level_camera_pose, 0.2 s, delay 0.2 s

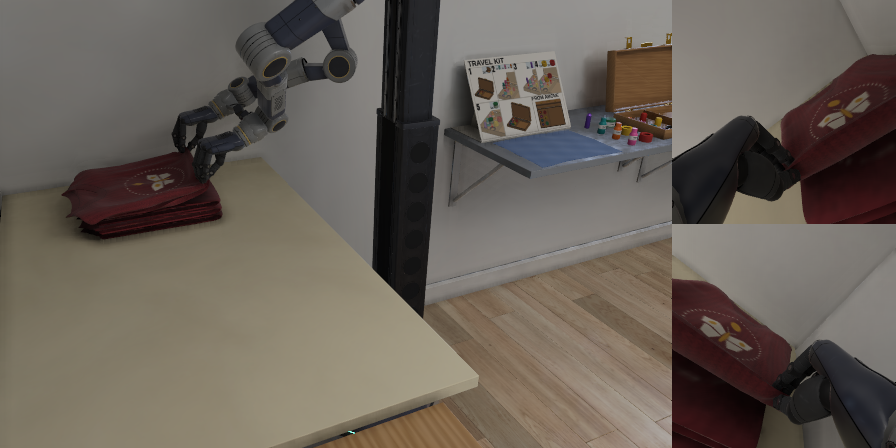R -437 583 1646, -38 91 -17, -82 -42 -38, 2, tips 12 34 125, 21 50 126, 4 52 126, -13 48 122, -28 49 109. L -343 583 1435, -39 90 -18, 82 43 38, 1, tips 20 -33 125, 21 -51 126, 2 -48 126, -13 -47 122, -28 -49 109. Base. Camera 1505, 0 45 89, 100 0 0
R391646661462591483418458462002t500500500i500500500m500500500r500500500l500500500 L414646609461590482582543538001t500500500i500500500m500500500r500500500l500500500 B500500500

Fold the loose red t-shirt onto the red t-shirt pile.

R394651663462591483418458462000t508534484i498481491m501490495 L417651610462590482582543538000t499467485i498520490m503509495
